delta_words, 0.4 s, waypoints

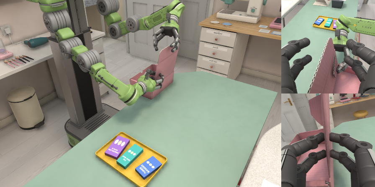R 73 593 1009, 56 13 82, 80 18 -58, 3, tips 19 -11 143, 18 8 142, -18 8 143, -18 -9 143. L 101 426 1015, -30 49 -82, -93 5 37, 65, tips 18 40 146, 18 -41 147, -18 -40 147, -18 41 147. Base. Camera 1517, -2 57 82, 100 3 0

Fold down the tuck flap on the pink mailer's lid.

R right 0 tipaway 0 close 3t500514493i500479488m500476486r500522488 L left 26 up 3 away 11 tipaway 2 tipleft 3 open 1t500500500i500499500m500500500r500500500
